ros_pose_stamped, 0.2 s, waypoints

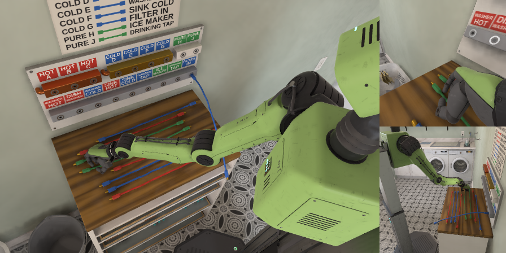R 636 -128 878, 11 29 -95, 93 -36 0, 6, tips 18 31 106, 18 62 107, 6 43 74, -10 40 66. Base. Camera 283 323 1904, 4 -60 -80, -96 -25 13
pose: {position: {x: 0.6356, y: -0.1278, z: 0.8777}, orientation: {x: -0.814, y: -0.559, z: -0.130, w: 0.089}}
gripper: {position: 0.0062}
thumb: {thumb_x: 0.0176, thumb_y: 0.0314, thumb_z: 0.1059}
index: {index_x: 0.0182, index_y: 0.0619, index_z: 0.1071}
middle: {middle_x: 0.0061, middle_y: 0.0433, middle_z: 0.0738}
ring: {ring_x: -0.0097, ring_y: 0.0400, ring_z: 0.0658}
base: {forward: 0.0000, left: 0.0000, turn_left: 0.000}

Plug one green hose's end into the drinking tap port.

pose: {position: {x: 0.6453, y: -0.1329, z: 0.8636}, orientation: {x: -0.816, y: -0.556, z: -0.130, w: 0.089}}
gripper: {position: 0.0056}
thumb: {thumb_x: 0.0176, thumb_y: 0.0321, thumb_z: 0.1060}
index: {index_x: 0.0181, index_y: 0.0619, index_z: 0.1074}
middle: {middle_x: 0.0061, middle_y: 0.0433, middle_z: 0.0748}
ring: {ring_x: -0.0097, ring_y: 0.0400, ring_z: 0.0668}
base: {forward: -0.0001, left: 0.0000, turn_left: 0.000}
